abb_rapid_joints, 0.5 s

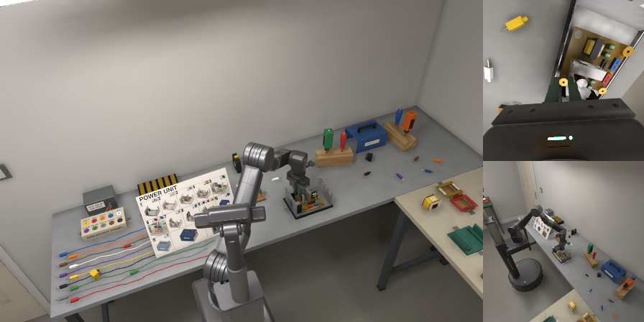R joints 46 58 63 0 59 -158, 447 -494 48, 0 0 -100, -93 -38 0, 16. Torso joints 503. Base. Camera -722 110 1470, 71 -20 -67, -34 -94 -8
MoveAbsJ [45.9,58.2,63.0,-0.2,58.7,-157.8], vmax, fine, tool0;
g_MoveTo 16.4;
Set_torso [502.5];
Set_base [0.0,0.0,0.0];

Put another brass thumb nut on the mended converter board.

MoveAbsJ [45.8,58.6,63.1,-0.2,58.1,-157.8], vmax, fine, tool0;
g_MoveTo 0.0;
Set_base [0.0,-0.2,0.0];
